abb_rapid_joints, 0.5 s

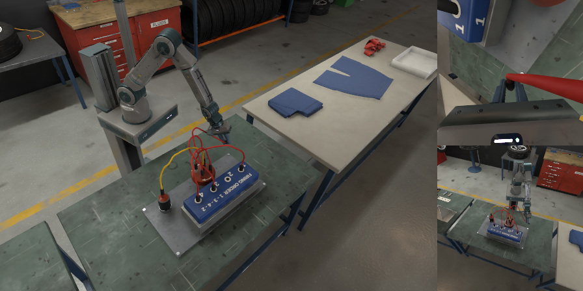R joints -13 34 4 121 24 0 65, 554 152 148, 39 15 -91, -87 -27 -41, 18. Torso joints 569. Base. Camera 1021 -712 1117, -36 60 -71, 84 54 4
MoveAbsJ [-12.6,34.0,4.1,121.3,23.5,0.4,64.6], vmax, fine, tool0;
g_MoveTo 18.2;
Set_torso [569.2];
Set_base [0.0,0.0,0.0];

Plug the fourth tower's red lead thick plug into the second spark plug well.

MoveAbsJ [-36.4,36.8,-26.6,115.9,19.1,2.5,61.2], vmax, fine, tool0;
g_MoveTo 0.0;
